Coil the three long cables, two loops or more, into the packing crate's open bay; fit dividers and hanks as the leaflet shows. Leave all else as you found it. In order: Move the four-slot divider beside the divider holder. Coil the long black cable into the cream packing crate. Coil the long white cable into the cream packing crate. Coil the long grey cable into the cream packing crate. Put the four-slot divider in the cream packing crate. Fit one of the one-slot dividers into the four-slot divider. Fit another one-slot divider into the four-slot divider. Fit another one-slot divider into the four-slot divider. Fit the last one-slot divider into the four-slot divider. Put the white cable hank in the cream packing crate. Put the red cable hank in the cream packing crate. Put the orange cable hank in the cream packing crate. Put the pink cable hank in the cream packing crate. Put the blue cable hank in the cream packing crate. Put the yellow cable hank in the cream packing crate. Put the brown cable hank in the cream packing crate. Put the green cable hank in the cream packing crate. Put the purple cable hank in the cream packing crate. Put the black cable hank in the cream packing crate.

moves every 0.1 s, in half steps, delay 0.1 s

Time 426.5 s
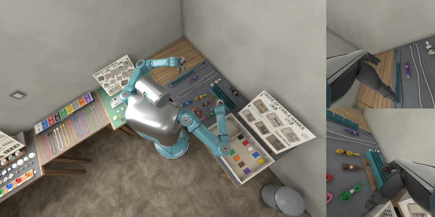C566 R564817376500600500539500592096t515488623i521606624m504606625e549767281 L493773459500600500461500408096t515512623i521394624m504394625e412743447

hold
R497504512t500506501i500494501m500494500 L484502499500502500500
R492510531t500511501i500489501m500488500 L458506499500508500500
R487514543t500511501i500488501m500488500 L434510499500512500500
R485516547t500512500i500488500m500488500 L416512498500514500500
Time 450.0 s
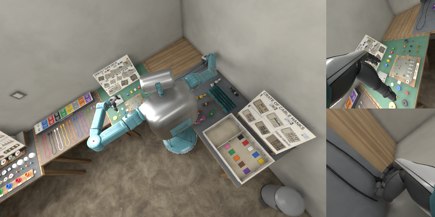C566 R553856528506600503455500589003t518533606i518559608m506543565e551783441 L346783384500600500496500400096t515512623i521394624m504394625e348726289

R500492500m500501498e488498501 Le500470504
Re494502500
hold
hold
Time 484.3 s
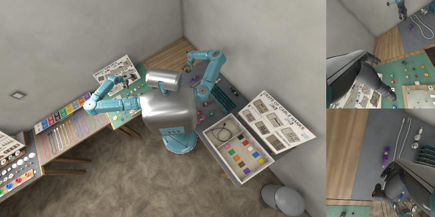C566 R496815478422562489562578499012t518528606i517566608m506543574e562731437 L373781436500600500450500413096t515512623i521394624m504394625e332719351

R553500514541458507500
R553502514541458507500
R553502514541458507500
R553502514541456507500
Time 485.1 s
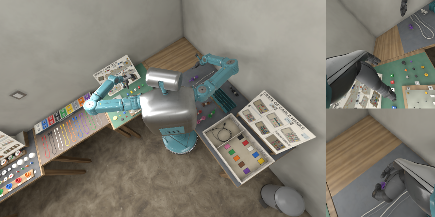C566 R519816484427564477529559575012t518528606i517566608m506543574e582739420 L374781436500600500450500413096t515512623i521394624m504394625e332719351

R553508512540456505500
R555508512538458499500
R559510514537460489500
R563512513534464473500
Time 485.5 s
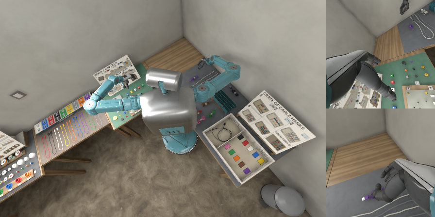C566 R529817486431568474503538592012t518528606i517566608m506543574e586747414 L374781436500600500450500413096t515512623i521394624m504394625e332719351

R567514515529468462500
R567516515529470456500e502484502
R567520513529472454500
R567522511529472454500
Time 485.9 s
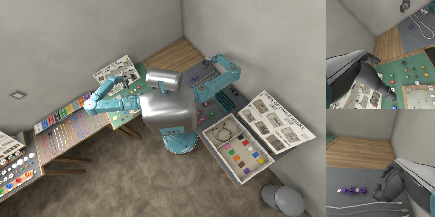C566 R546821490458588478482515597012t518528606i517566608m506543574e586747413 L374781436500600500450500413096t515512623i521394624m504394625e332719351

R567524511529472454500
R565530511529472456500
R561536512527474458500
R557544514520482468500
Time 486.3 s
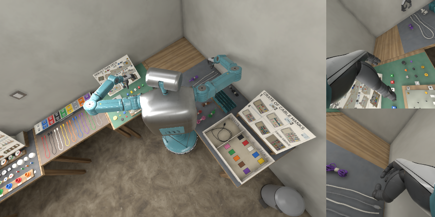C566 R562827493492599494465503594012t518528606i517566608m506543574e588747411 L374781436500600500450500413096t515512623i521394624m504394625e332719351

R551550516513490481500
R541548517505494492500
R529542516
R515526509
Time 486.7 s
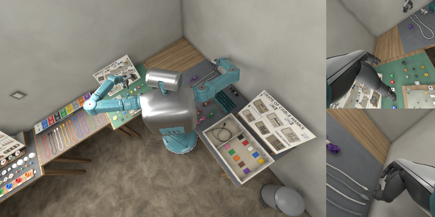C566 R573837497508600504456500590012t518528606i517566608m506543574e585753413 L374781436500600500450500413096t515512623i521394624m504394625e332719351

hold
hold
hold
R500522500t500502500i500499500
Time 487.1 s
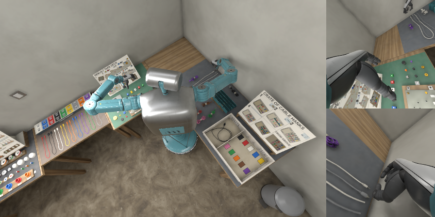C566 R575840498508600504456500590012t518528606i517566608m506543574e583756414 L373781436500600500450500413096t515512623i521394624m504394625e332719351

R498546500t500503499i501497499
R498560500t500502500i501498500
R498560500500498500500i500499500
R500556500t500502499i500497499m500500499
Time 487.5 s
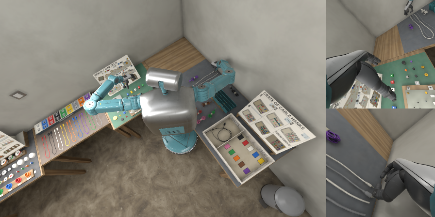C566 R575846498508600504456500590009t518530606i518565608m506543574e580762415 L374781436500600500450500413096t515512623i521394624m504394625e332719351

R500546500t500499500i500499500m500500501
R500532500t500501499i500497499m500501500
R500522500t500501501i500500501m500500501
Rt500501501i500499500
